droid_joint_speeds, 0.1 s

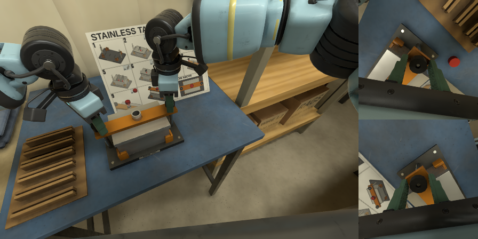R joints 132 8 -109 78 -70 78 158, 534 -10 124, 0 0 -100, -100 5 0, 40. L joints 117 45 -86 112 -87 94 -156, 462 195 123, 0 0 -100, 69 73 0, 40. Torso joints 427. Base. Head -5 50. Camera 180 -7 465, 64 -6 -77, -9 -100 0

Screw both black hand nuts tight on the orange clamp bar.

[-0.13, 0.04, 0.21, 0.02, -0.18, 0.14, -2.00, 0.64, 0.01, 0.00, 0.00, 0.01, 0.01, 0.00, 2.01, 0.63, 0.000, 0.000, 0.000, 0.00, 0.00, 0.00]
